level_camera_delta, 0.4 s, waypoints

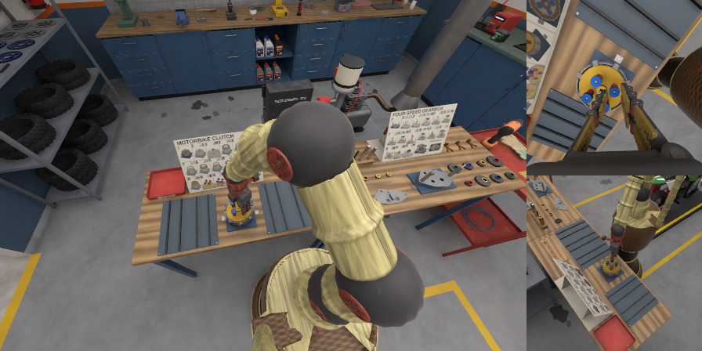R -90 798 363, 0 100 0, 70 0 -71, 27. Base. Camera 926, 0 83 56, 100 0 0

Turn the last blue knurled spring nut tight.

R501502499500395500500
